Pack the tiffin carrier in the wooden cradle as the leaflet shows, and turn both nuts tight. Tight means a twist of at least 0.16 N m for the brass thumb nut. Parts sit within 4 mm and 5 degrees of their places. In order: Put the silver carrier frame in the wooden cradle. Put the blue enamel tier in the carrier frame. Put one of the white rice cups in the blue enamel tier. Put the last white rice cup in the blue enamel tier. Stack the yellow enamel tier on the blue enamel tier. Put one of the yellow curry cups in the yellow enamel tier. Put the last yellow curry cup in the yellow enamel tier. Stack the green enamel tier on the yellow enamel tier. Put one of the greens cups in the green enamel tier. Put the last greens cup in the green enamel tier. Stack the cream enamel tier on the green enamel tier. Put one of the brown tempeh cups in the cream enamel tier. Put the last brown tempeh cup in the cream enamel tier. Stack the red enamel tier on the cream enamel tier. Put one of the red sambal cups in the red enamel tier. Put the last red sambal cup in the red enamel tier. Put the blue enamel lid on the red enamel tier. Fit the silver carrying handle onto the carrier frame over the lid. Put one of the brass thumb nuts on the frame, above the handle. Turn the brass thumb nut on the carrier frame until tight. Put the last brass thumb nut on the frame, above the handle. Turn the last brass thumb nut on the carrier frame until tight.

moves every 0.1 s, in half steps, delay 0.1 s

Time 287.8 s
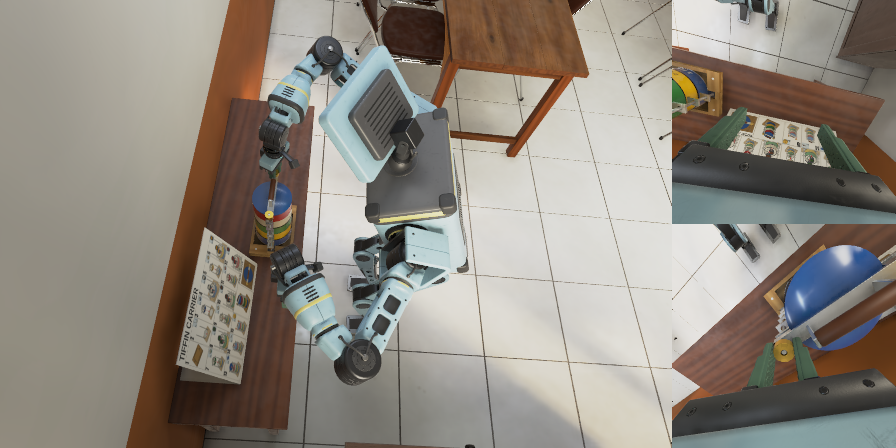C561 R475830477500600500438500422025e512757543 L491831377500600501495501400100e537785314

R500500500501604502500
R500500500501604502500
R500500500501604502500e511472482
R500500500501602502500
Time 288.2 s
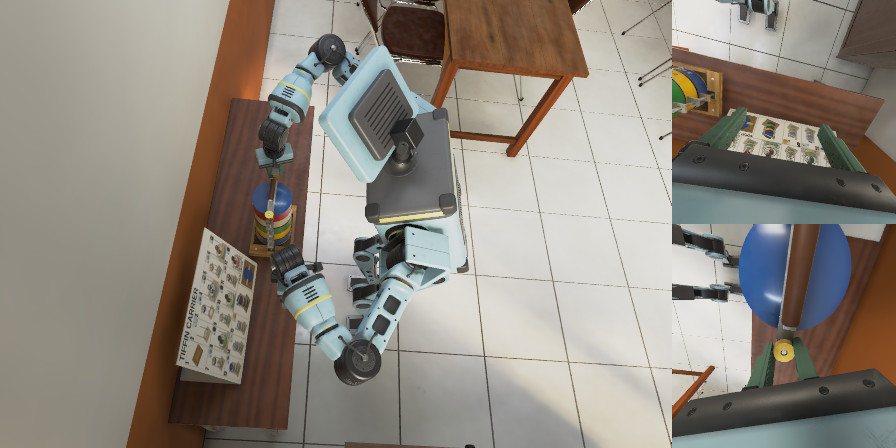C561 R475830477500600500400500498025e514751540 L491831377500600501495501400100e537785314

R500500500501574502500
R500500500500532500500
hold
hold
